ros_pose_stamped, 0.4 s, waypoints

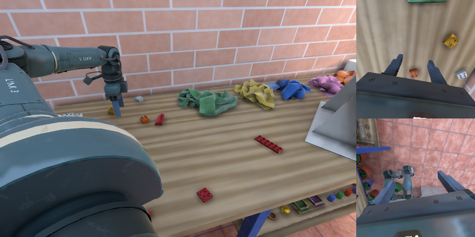R 330 -301 278, 0 0 -100, 0 -100 0, 110. L 245 695 81, 0 1 -100, 50 87 1, 65. Base. Head 54 34. Camera 81 71 446, 49 67 -57, 81 -59 0
right_pose: {position: {x: 0.3298, y: -0.3012, z: 0.2780}, orientation: {x: -1.000, y: 0.001, z: 0.000, w: 0.000}}
right_gripper: {position: 0.1100}
left_pose: {position: {x: 0.2453, y: 0.6951, z: 0.0809}, orientation: {x: -0.259, y: -0.966, z: -0.003, w: 0.001}}
left_gripper: {position: 0.0648}
base: {forward: 0.0000, left: 0.0000, turn_left: 0.000}
head: {pan: 0.940, tilt: 0.601}

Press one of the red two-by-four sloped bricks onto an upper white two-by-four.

right_pose: {position: {x: 0.3298, y: -0.3012, z: 0.2778}, orientation: {x: -1.000, y: 0.001, z: 0.000, w: 0.000}}
left_pose: {position: {x: 0.3862, y: 0.6225, z: 0.0488}, orientation: {x: -0.366, y: -0.930, z: 0.004, w: -0.002}}
left_gripper: {position: 0.0798}
